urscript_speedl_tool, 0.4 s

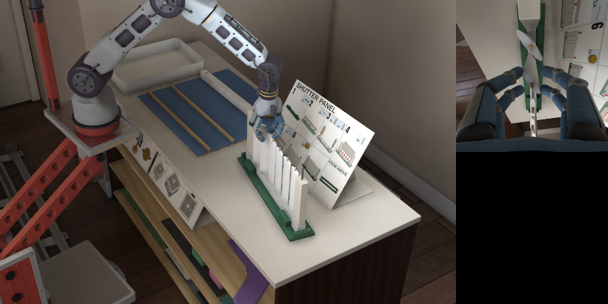R 126 1193 1761, -1 100 0, 94 0 34, 27, tips 18 -21 147, 18 22 147, -18 22 147, -18 -22 146. Base. Camera 1404, 0 58 81, 100 0 0

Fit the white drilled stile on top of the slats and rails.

speedl(in_tool([0.000, 0.000, 0.000, 0.00, 0.00, 0.00]), a=5)
rq_move(231)
set_thumb([0.000, 0.006, -0.002])
set_index([0.000, -0.009, 0.000])
set_middle([0.000, -0.008, -0.002])
set_ring([0.000, 0.007, -0.002])
set_base([0.000, 0.000, 0.000])
